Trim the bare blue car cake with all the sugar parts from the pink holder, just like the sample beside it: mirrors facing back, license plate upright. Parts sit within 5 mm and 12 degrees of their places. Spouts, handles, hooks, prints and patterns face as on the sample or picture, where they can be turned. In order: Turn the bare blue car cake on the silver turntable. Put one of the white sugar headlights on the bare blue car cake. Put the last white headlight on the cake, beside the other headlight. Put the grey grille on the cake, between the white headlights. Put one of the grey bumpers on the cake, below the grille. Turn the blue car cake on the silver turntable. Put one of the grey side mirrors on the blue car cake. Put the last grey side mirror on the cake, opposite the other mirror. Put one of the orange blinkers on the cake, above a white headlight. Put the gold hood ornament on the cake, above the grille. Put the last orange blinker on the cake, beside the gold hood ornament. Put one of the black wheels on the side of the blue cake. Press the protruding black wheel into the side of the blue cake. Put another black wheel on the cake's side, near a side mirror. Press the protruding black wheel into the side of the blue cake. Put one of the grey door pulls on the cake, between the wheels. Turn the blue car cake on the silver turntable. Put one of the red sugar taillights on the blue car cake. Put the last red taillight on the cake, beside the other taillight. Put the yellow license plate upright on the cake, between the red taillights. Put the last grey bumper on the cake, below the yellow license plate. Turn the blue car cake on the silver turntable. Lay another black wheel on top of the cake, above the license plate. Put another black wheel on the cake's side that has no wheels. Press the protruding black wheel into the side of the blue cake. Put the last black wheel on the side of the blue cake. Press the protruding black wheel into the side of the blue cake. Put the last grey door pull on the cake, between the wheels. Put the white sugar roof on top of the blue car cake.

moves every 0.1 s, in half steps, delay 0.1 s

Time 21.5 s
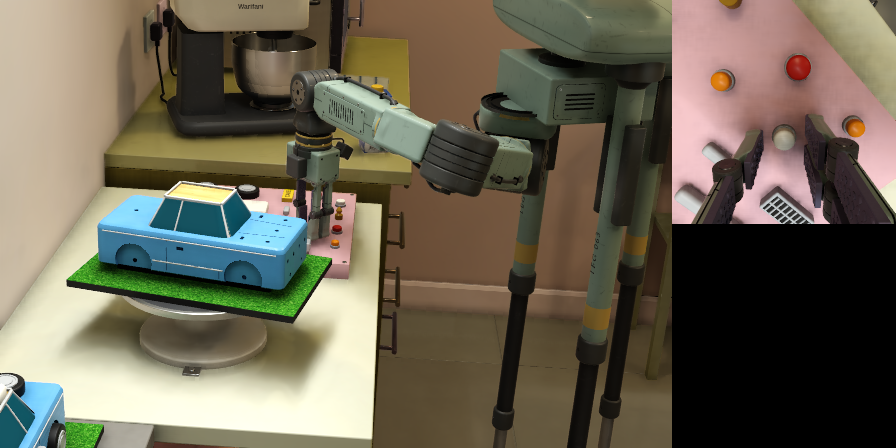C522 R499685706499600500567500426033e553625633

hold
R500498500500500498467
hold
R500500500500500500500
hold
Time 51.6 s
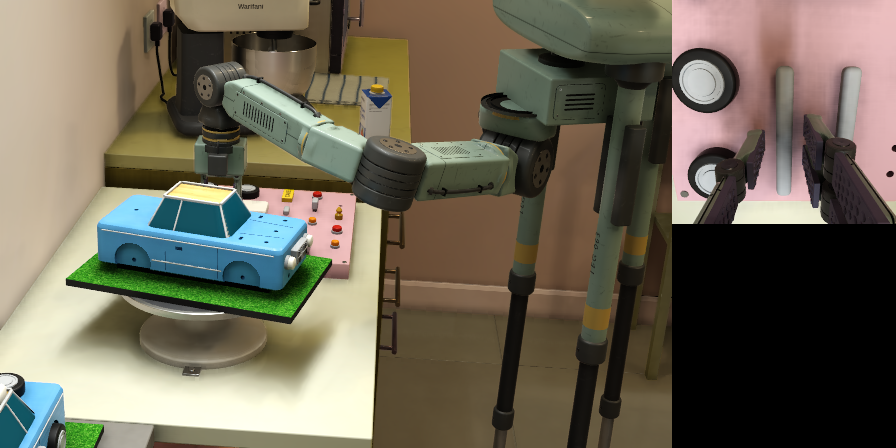C522 R460683701500600499600500496031e529637645

hold
hold
R500500498500500500470
hold
R500500498
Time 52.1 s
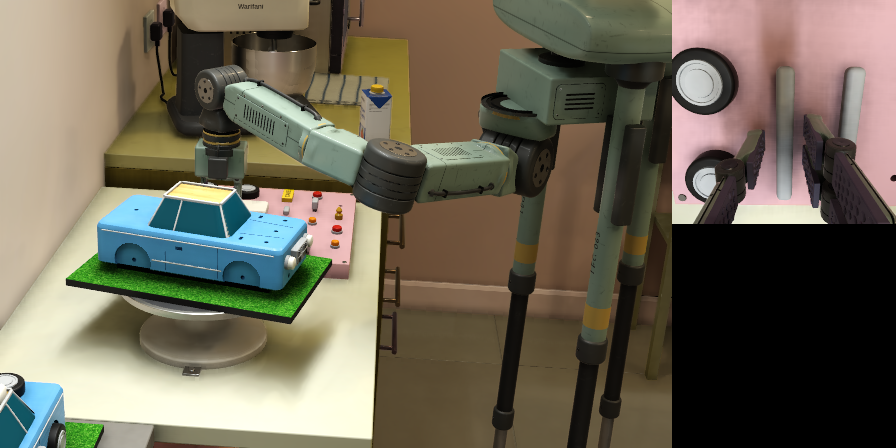C522 R460684701500600499600500496029e529637644

R500498500
R500484500
R502468498
R512454492503502507500
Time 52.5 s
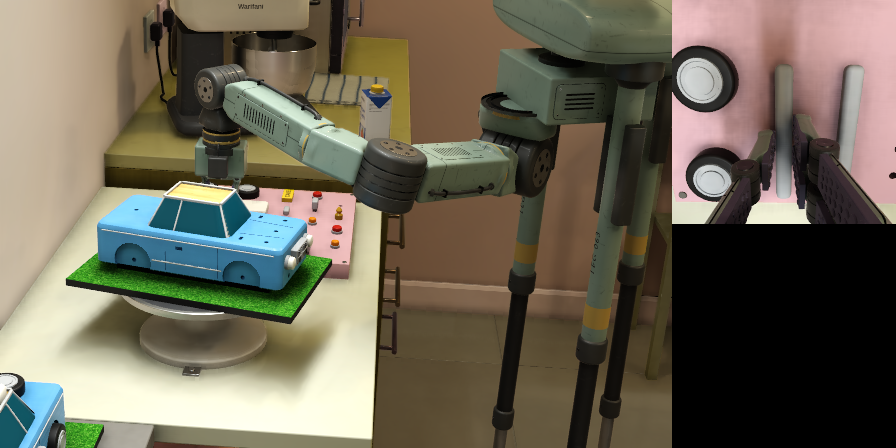C522 R460681701500600499600500496014e529636645

R524448478503502515500
R546450458504504525500e584488444
R566456441506504534500e619506426
R574462430507504538500e642526425
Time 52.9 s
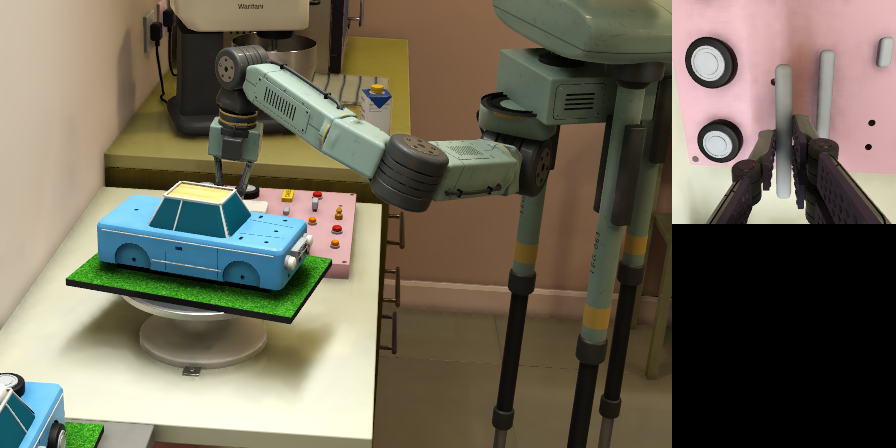C522 R468671694485599502599515494013e547634633

R575470426508504536500
R575474424506504536500
R573476424506504536500
R569480421506504536500
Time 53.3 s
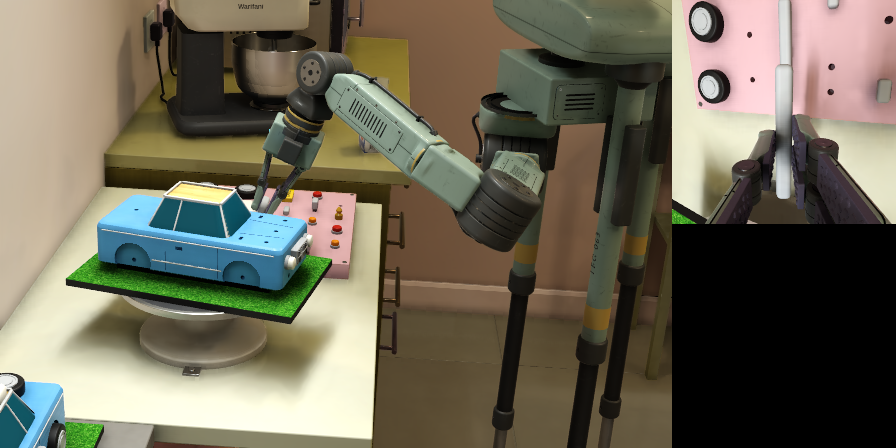C522 R485664678457590507590543492013e580648623

R570480417508506536500e650606505
R568482417508506536500e638612525
R566484417505504538500e618622544
R565486414505504538500e597624559
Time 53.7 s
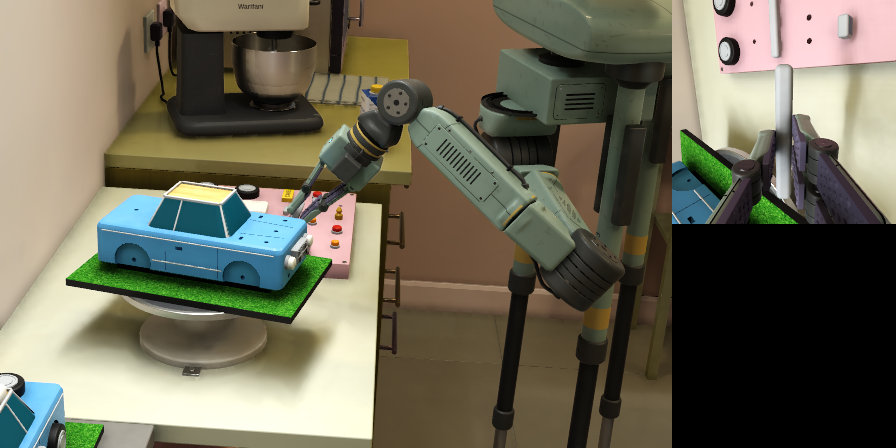C522 R500659660434574513573567492013e610673628

R563488412508504536500e575620567
R557492411508504536500e548608568
R556494407506504536500
R550496404506504536500
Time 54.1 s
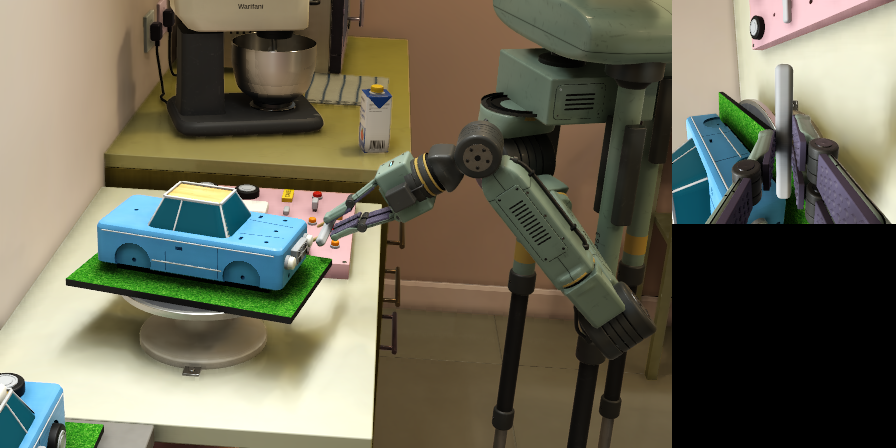C522 R514657641416551519551586494013e622698643

R543498398505504538500
R529506400506504536500e482552533
R510512400508504536500e473540524
R472520420506504536500e454540516
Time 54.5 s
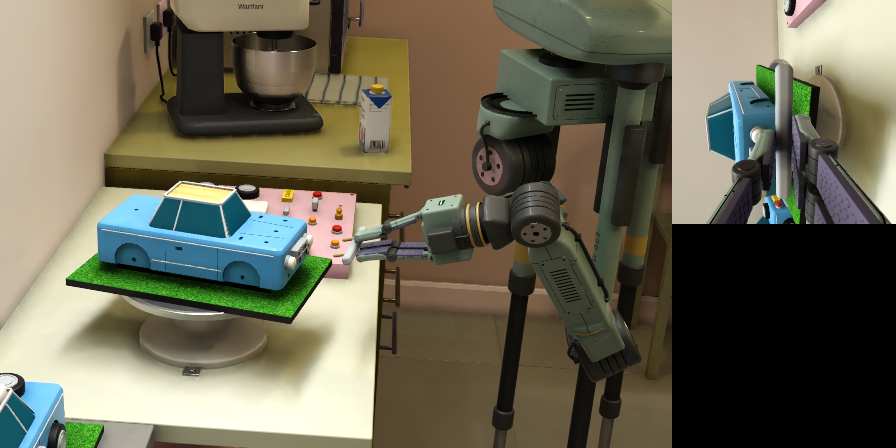C522 R523657619406525523525597496013e618710651

R439526446504502533500e443540512
R437522478504502525500e453532514
R453512500503502517500e467524512
R475504505e484512507
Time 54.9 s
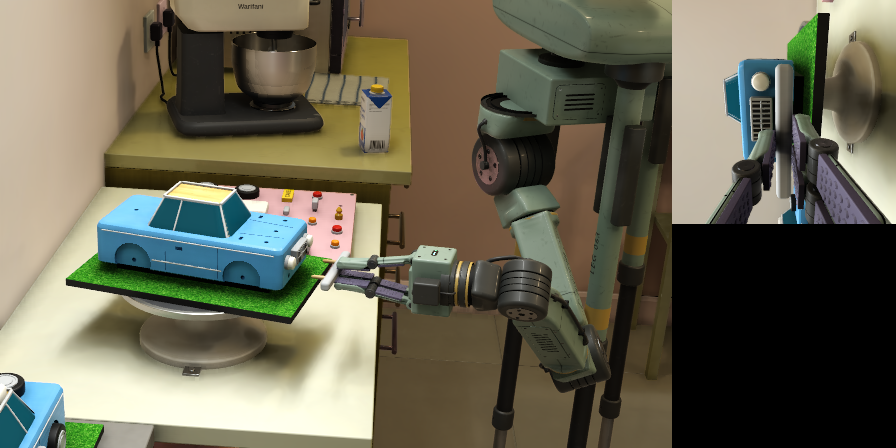C522 R512662609404501526501600499013e608717653

hold
R497500504500500500500
hold
R498500502
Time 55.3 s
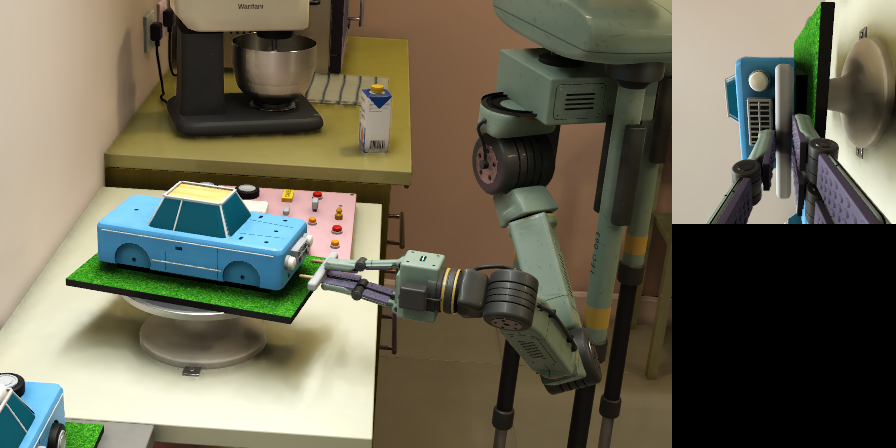C522 R511662610403500526500600500013e608718654

R489502502
R481502505
R480502507
R483502505500498500500
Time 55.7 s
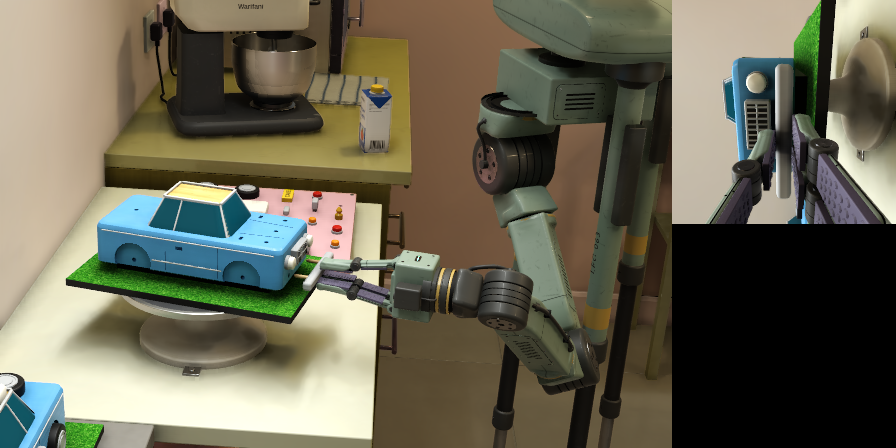C522 R508662610404500526500600500013e606718654

R483504505
R483506505
R479506506
R476506508
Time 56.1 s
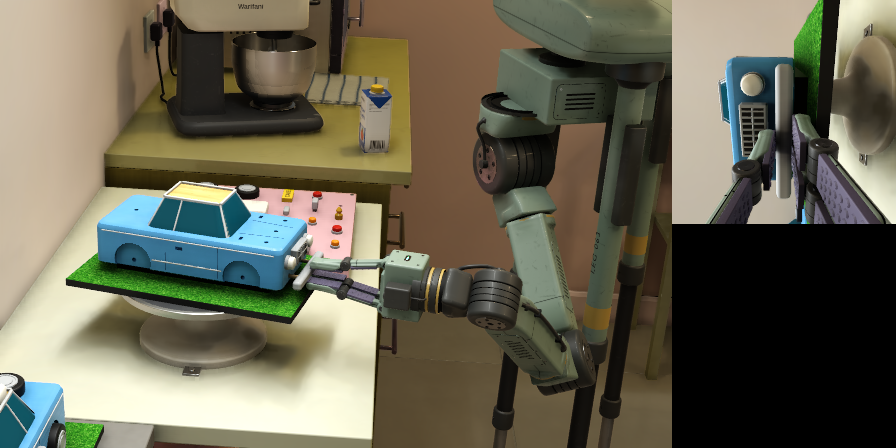C522 R505663611403499525499600500013e605719654

R477506506500500498500
R480506507
R487506506
hold
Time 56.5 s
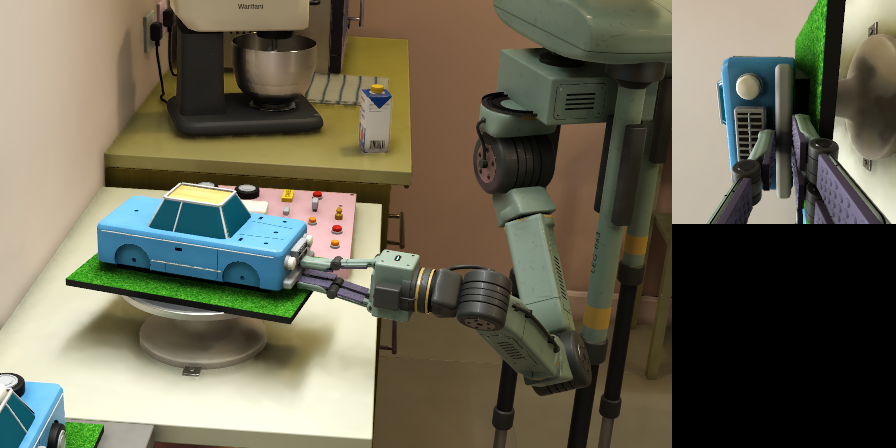C522 R502663612403499526499600500013e604719654

R487506504
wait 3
R485508505
R482510507
R480512507
R479514506
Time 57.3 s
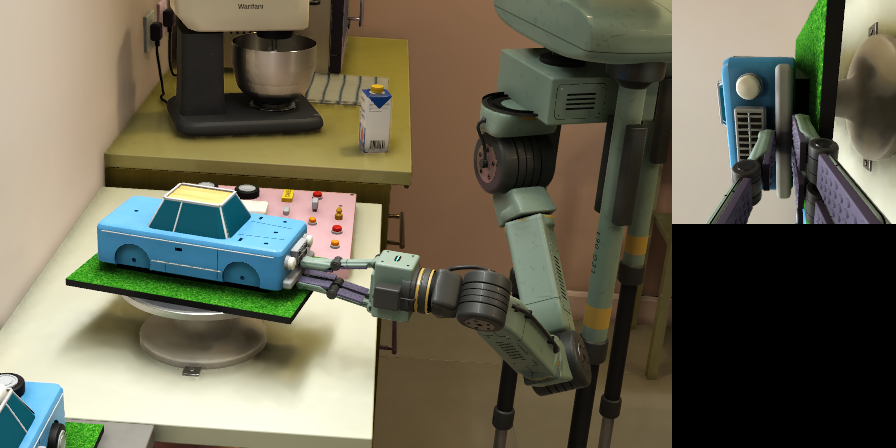C522 R502663612403499526499600500013e603719654

hold
hold
R487506504
R496498501499500496510
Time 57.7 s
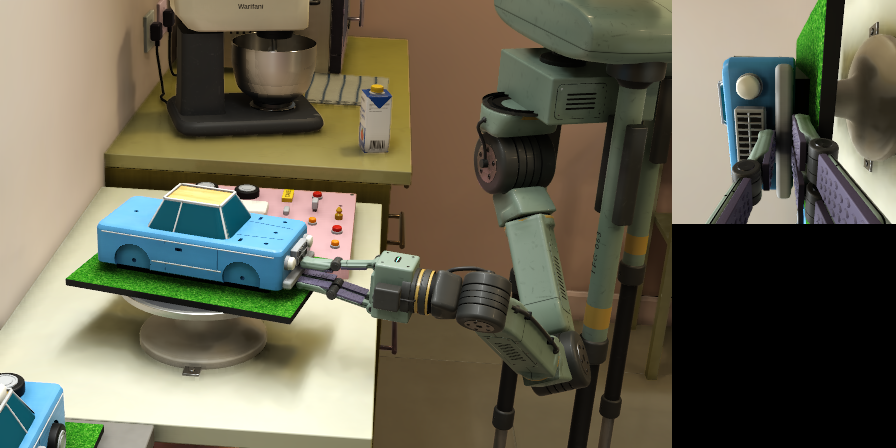C522 R502663612403499526499600500013e603719654

R496496501499500496508
R495496503
hold
R500500502
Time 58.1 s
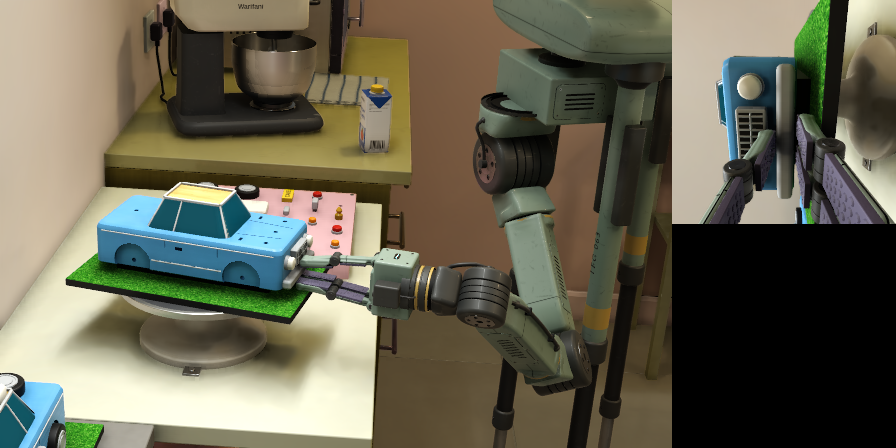C522 R502662612403500526500600500020e604718653

R511500498e511496498
R523498494496502497479e517490495
R535494484485506491500e521470475
R541488477476512485500e522448457
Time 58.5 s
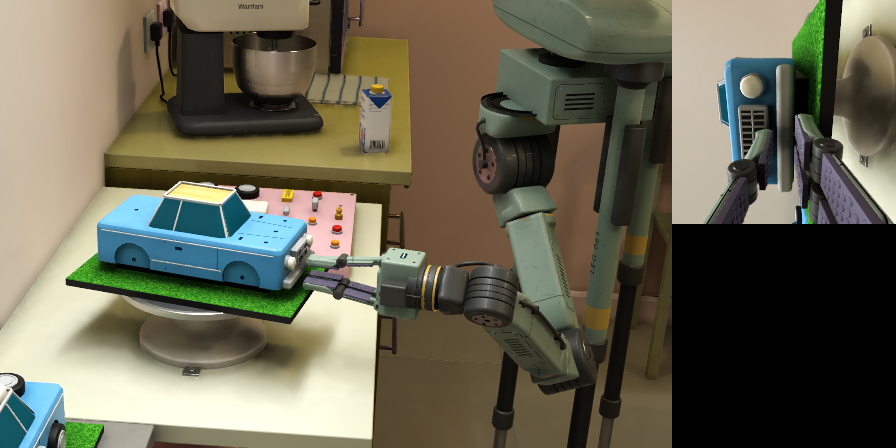C522 R507662610404505528503600495011e607715651

R538480470473514483500e520432445
R533474465471516482500e515422442
R525476462469516480500e507414442
R518476457469516480500e500410445
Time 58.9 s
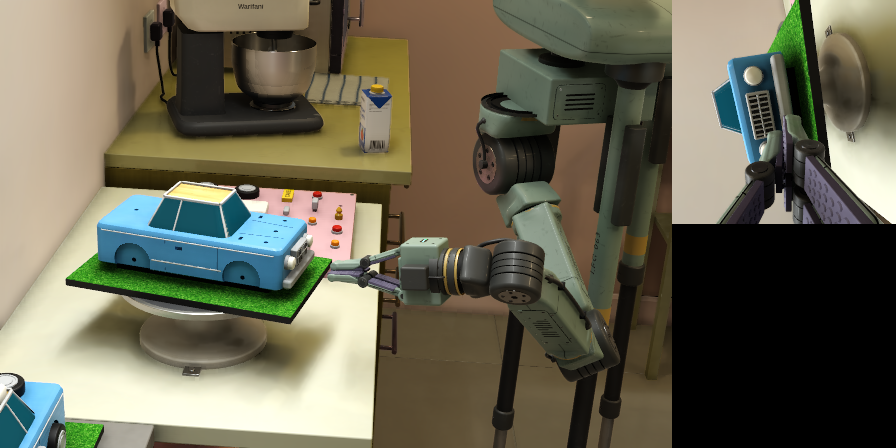C522 R514657603410524535515595473000e610699639

R507480450469516482500e489410449
R495486450471514482500e480412456
R483492450471514480500
R474500454471514480500
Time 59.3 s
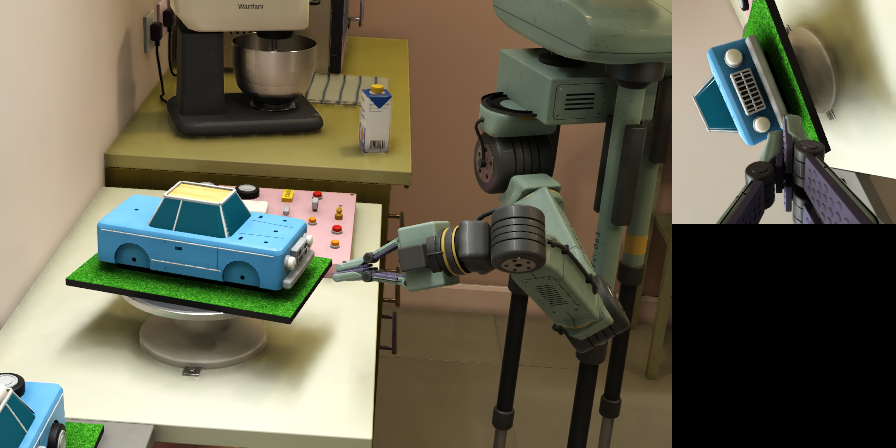C522 R514654592419545538523584450000e606679629

R465508459469514480500
R460514464469512482500
R456518472469514482500
R454522475469514480500
